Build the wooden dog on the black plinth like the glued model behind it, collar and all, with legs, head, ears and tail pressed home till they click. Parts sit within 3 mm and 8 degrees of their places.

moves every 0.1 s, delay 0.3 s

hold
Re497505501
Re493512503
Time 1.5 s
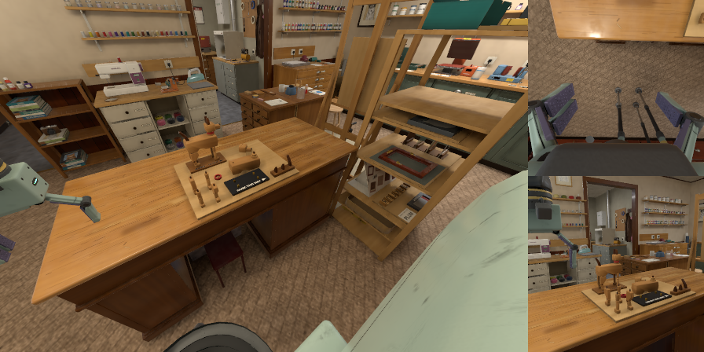C540 R399578299500600500583500556120e414542214 E465540

hold
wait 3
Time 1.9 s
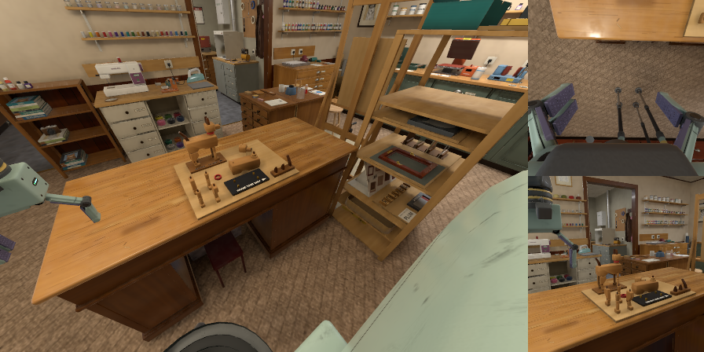C540 R399578299500600500583500556120e413545214 E465540

B501497499
B503493498
B505489497
B507485496
B509482495
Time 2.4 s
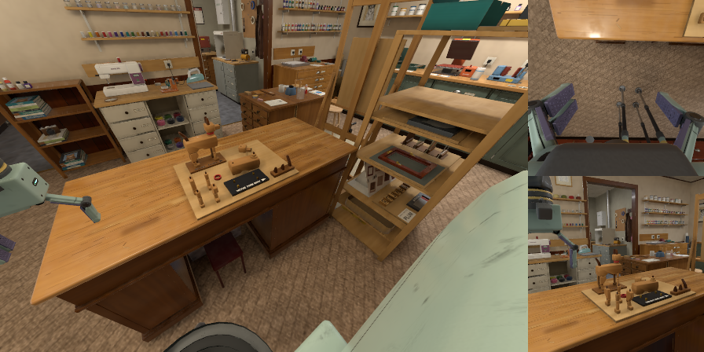C540 R399578299500600500583500556120e413545214 E465540

B511478494
B512474493
B513471492
B515468491
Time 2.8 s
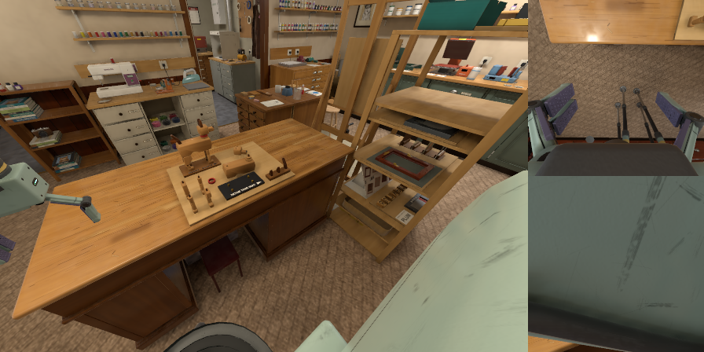C540 R399578299500600500583500556120e412545213 E465540

B516466491
B517463490
B518461489
B519458489
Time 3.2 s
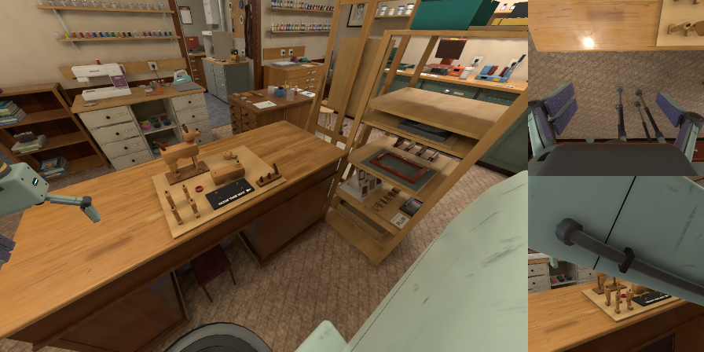C540 R399578299500600500583500556120e412545212 E465540

B520456488
B520456488
B521455488
B521455488
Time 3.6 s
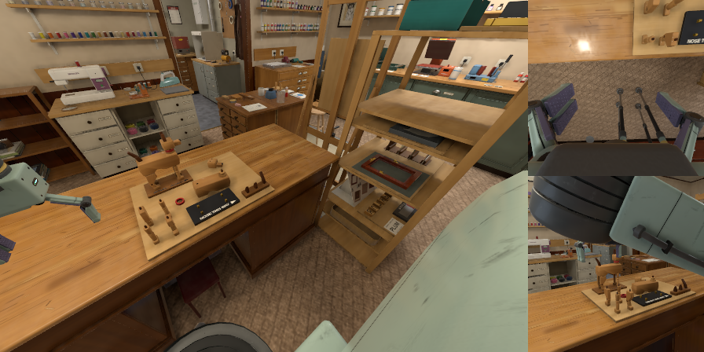C540 R399578299500600500583500556120e411545212 E465540

B521456488
B521455487
B521455488
B520456488
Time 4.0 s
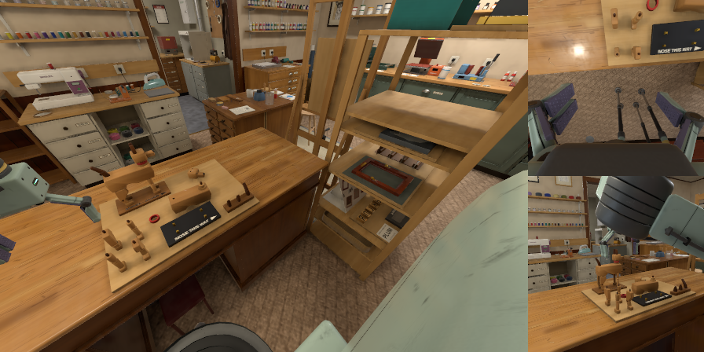C540 R399578299500600500583500556120e411545212 E465540

B519457488
B518459489
B518462490
B517464490
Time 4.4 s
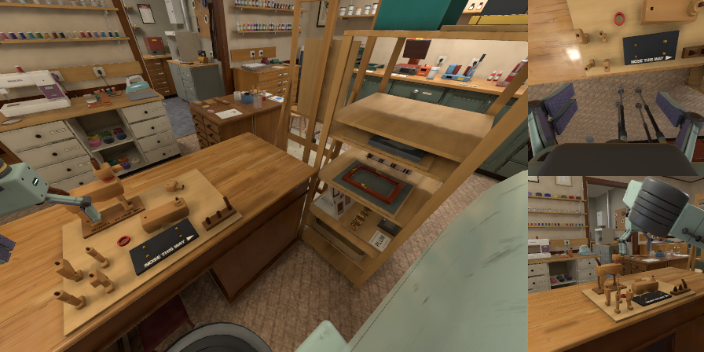C540 R399578299500600500583500556120e411545212 E465540

B516466490
B514469492
B513473493
B511476493
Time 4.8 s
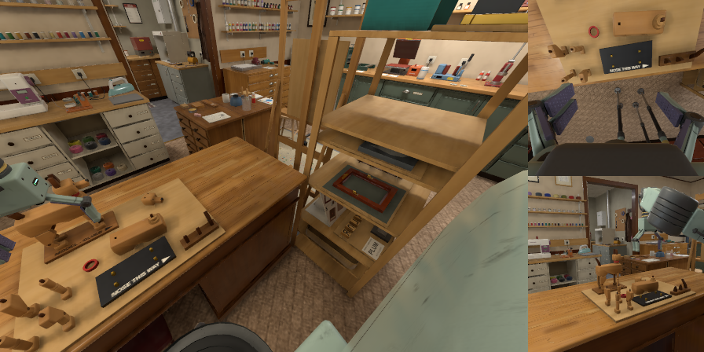C540 R399578299500600500583500556120e412545212 E465540

B510479494
B508483495
B506487497
B504491498
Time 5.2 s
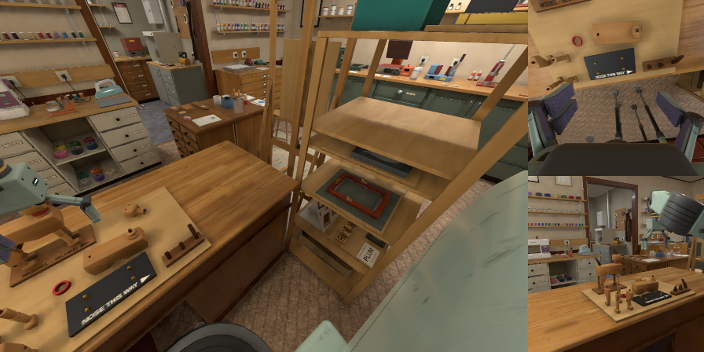C540 R399578299500600500583500556120e412545213 E465540

B503495499
hold
hold
hold
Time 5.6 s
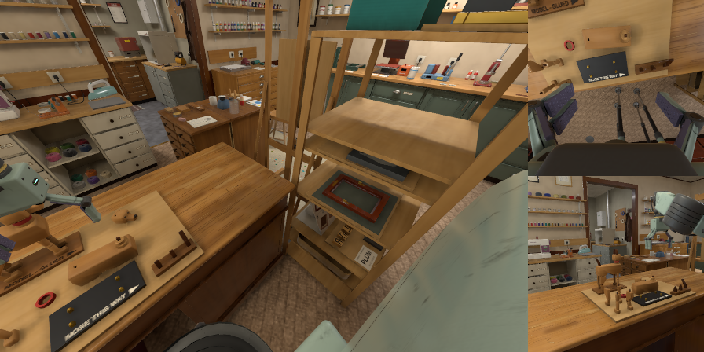C540 R399578299500600500583500556120e412545214 E465540

hold
hold
hold
E512501
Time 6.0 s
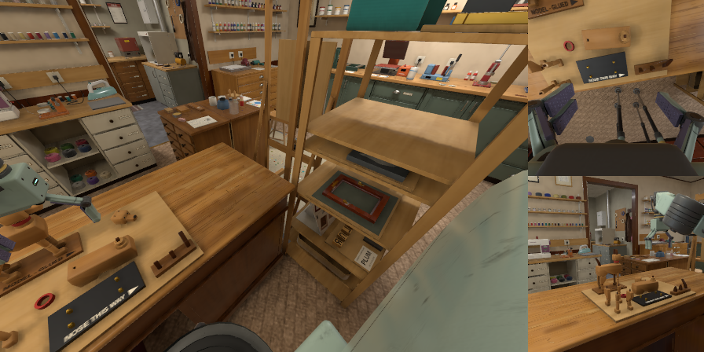C540 R399578299500600500583500556120e413545214 E465540

E536502
E568505
E600507
E627509
E643510
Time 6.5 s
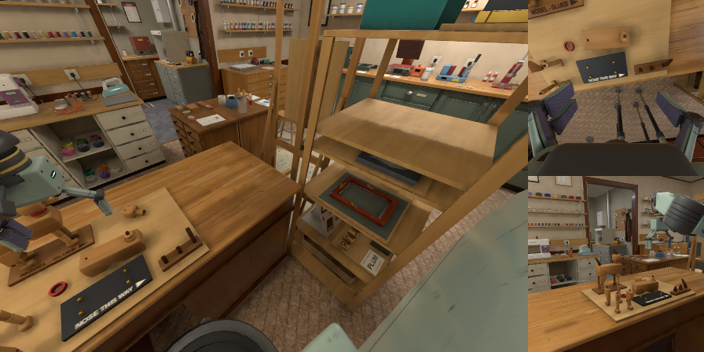C540 R404578307500600500587500550120e412545221 E470540

E649510
E643510
E625509
E597507
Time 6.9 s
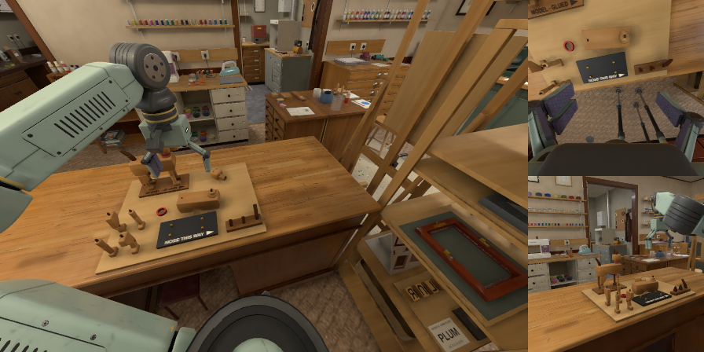C542 R456577345500600500600500499120e420544268 E500543

E561504
hold
hold
hold
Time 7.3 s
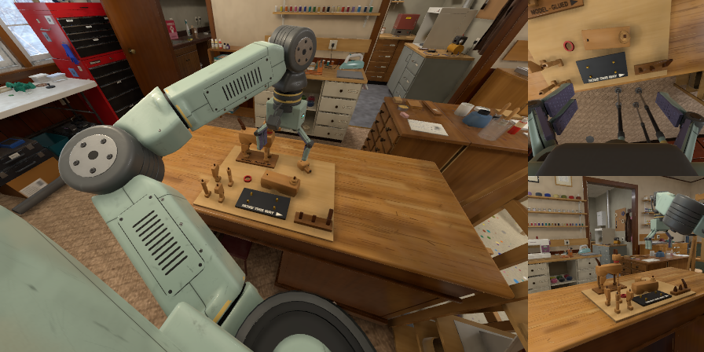C544 R520576353500600500586500450120e449544303 E530545

hold
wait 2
R492497498500493500460
R483495496500485500460
R474499500500475500460
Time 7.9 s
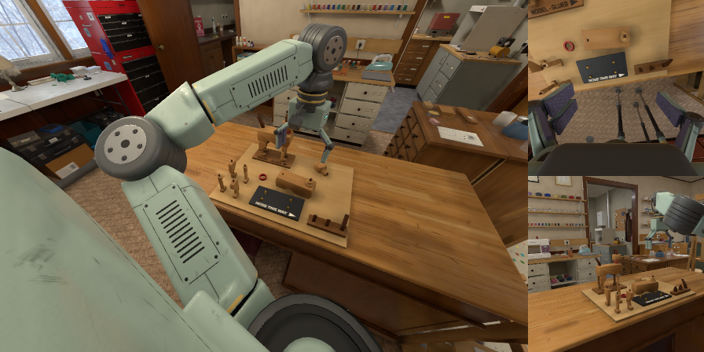C544 R528576351500600500583500444120e455544307 E534545

R470506507500467500460
R472511512500462500460
R475512514500459500460
R478512515500458500460e493504494
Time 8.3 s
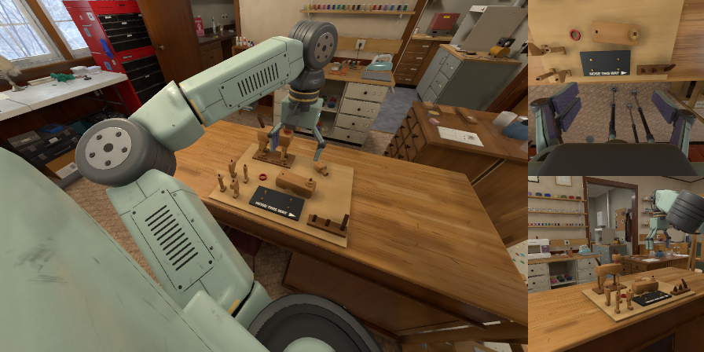C544 R522575351500600500593500463107e451542302 E534545

R480512515500458500460e494506497
R482513514500459500465
R482512515500458501500
R484511514500459501500e498505500
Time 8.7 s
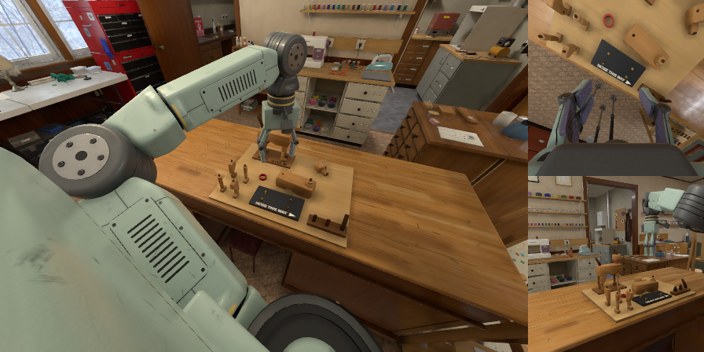C544 R510580356500600500598500521071e446542297 E534545

R485512514500459500500e497510502
R485513515501458500500e498506501
R485512515501458500500e500498499
R485512515500458500500
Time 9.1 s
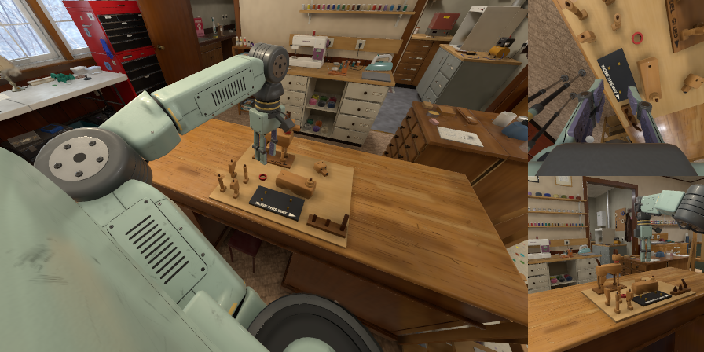C544 R503585362500600500568501573035e445543296 E534545

R485513515500458500500
R486514515500459501500
R486514516501459501500
R484515518501458500500e500509506
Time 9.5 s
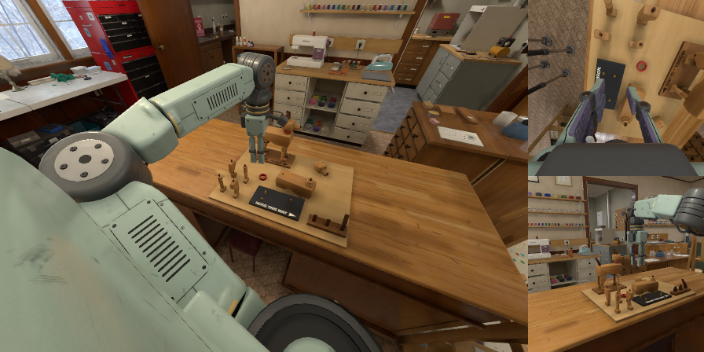C544 R497591369500600500512500599036e445544296 E534545

R484517518501458500500e498516508
R484521519500460500500
R484523520500461500500
R486523517500468500500
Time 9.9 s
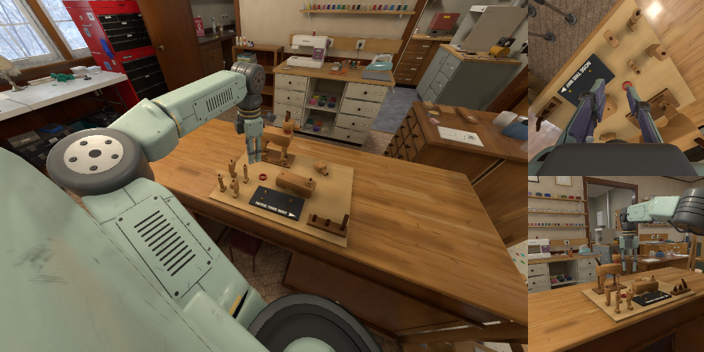C544 R490597376500600500452500588036e446545298 E534545

R490522513501477501500
R495514507501488501500
R499505503501496500500
hold
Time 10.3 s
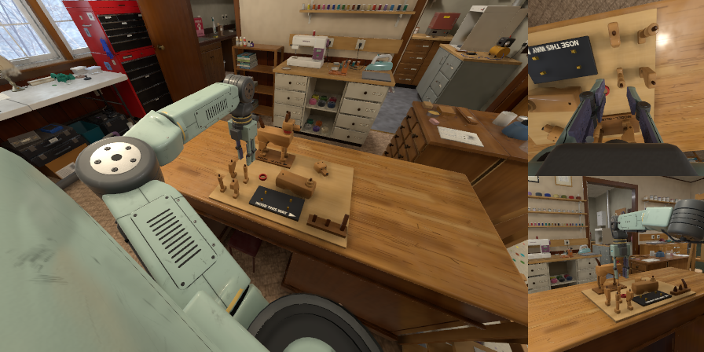C544 R484606384500600499413501550036e447550302 E534545

R499499500500500500500
hold
R500501500
R501507499
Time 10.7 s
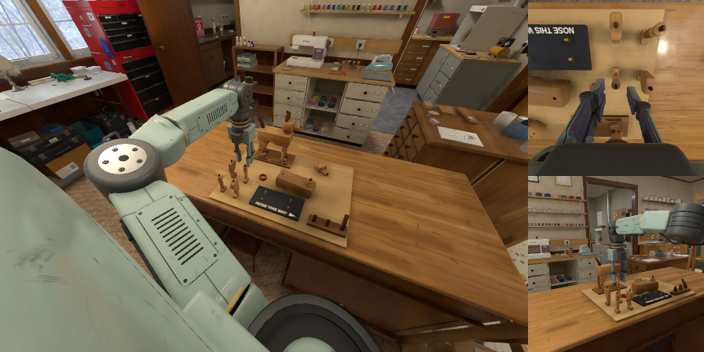C544 R483610386500600500408500540036e447551303 E534545

R500515499
R500520499
R500522499
R500520499
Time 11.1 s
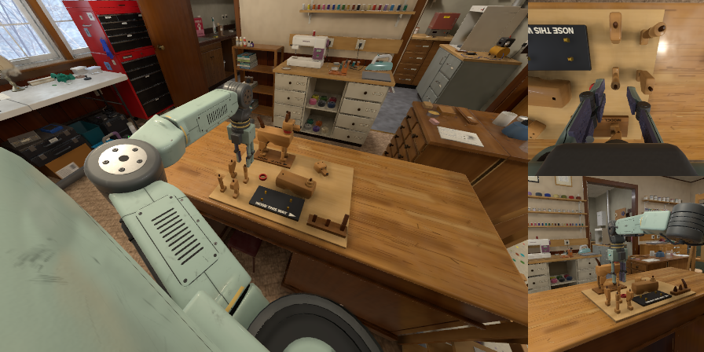C544 R482611386500600500408500540036e447552303 E534545

R499516500500499500464
R500508500
hold
hold
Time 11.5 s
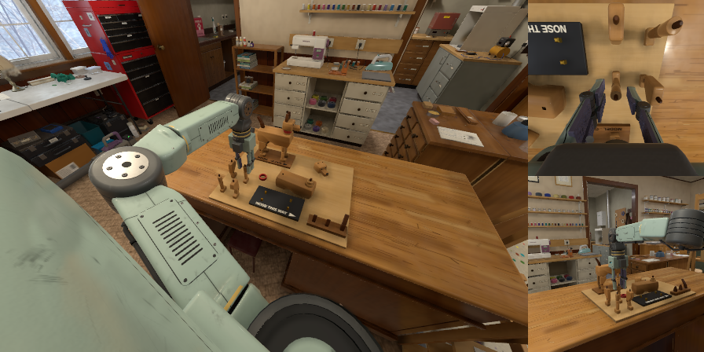C544 R482620385500600500408500540036e445556303 E534545

hold
hold
hold
hold
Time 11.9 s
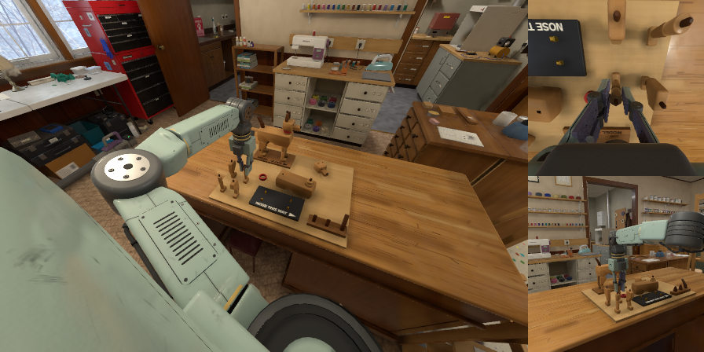C544 R482622385500600500408500539016e445556303 E534545

R500498500
R500491500
R502482499500499500500
R510475494500492500500
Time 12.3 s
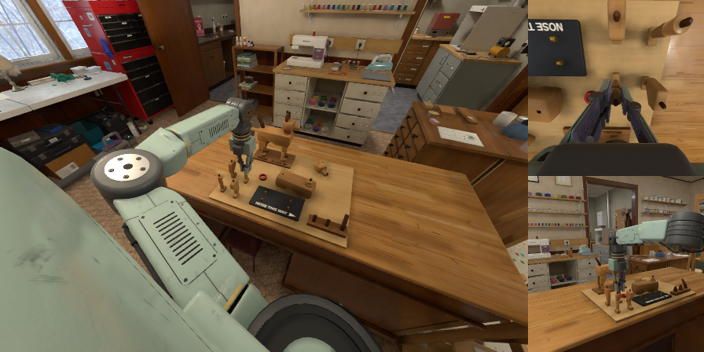C544 R482622385500600500408500539014e445556303 E534545

R520474487500482501500
R531481479500470501500e503483495
R540488474500461500500e501493497
R541494474499457499500e501499500
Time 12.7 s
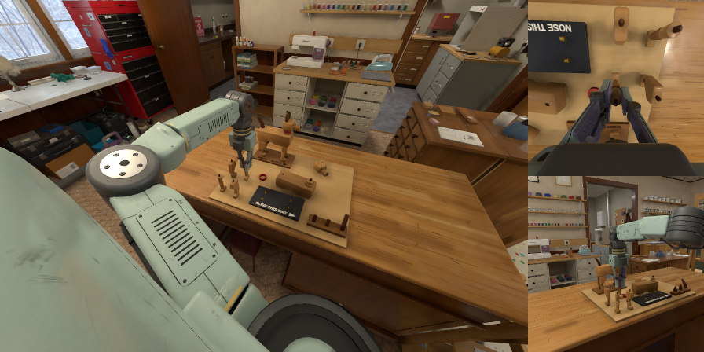C544 R484615384500600500406500535014e446553302 E534545

R540498474499455499500e501502503
R539500475499455499500e502502504
R539501475500455500500e504503506
R541503473500456500500e507499507
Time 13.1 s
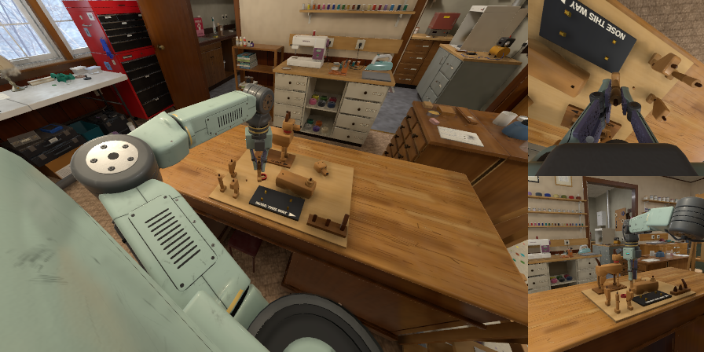C544 R499609374499600500401499483014e447548301 E534545

R541505473500459500500e508504511
R536508476500469499500e508506511
R527510482499479499500e507504509
R515507490499489500500
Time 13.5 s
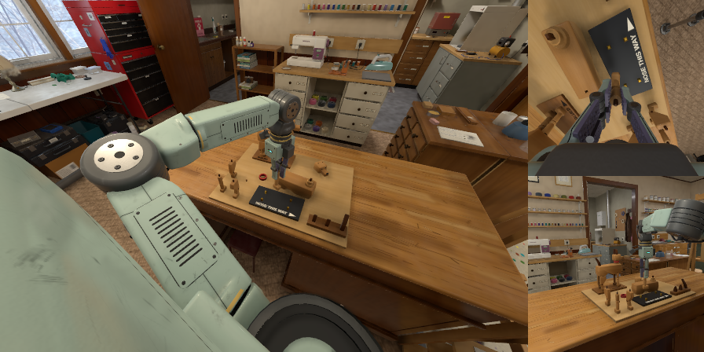C544 R516610363499600500432500426014e448548303 E534545

hold
hold
hold
hold
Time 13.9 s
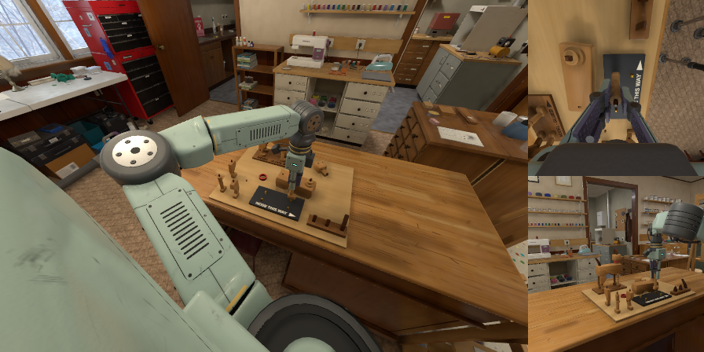C544 R528613355499600500460499408014e452550307 E534545

R501505500500501499500
R501509500
R500510500
R500507500
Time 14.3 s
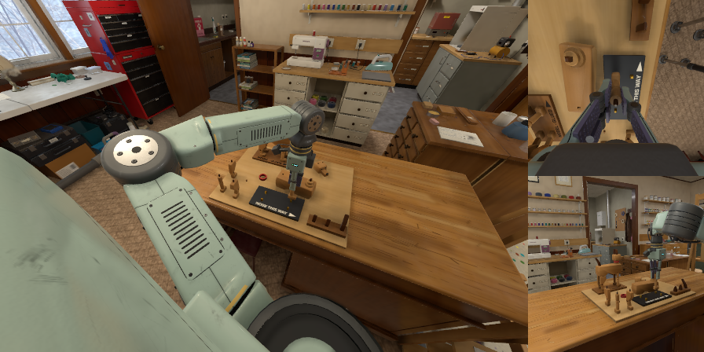C544 R528613355499600500461499408014e452550307 E534545

R500506500
R500507500
R500507500
R500507500
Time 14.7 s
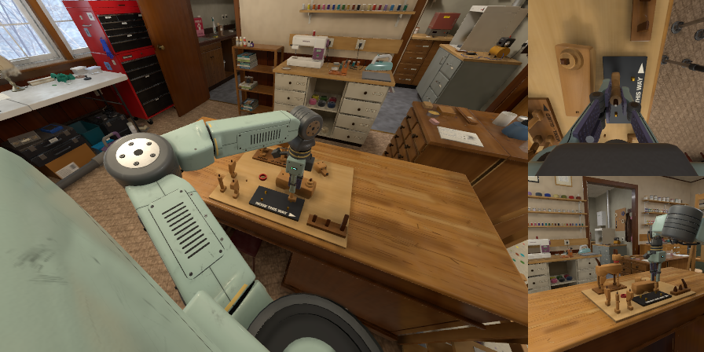C544 R528617355500600500460500408014e451551308 E534545

R500507500
R500509500
R500510500500501500500
hold
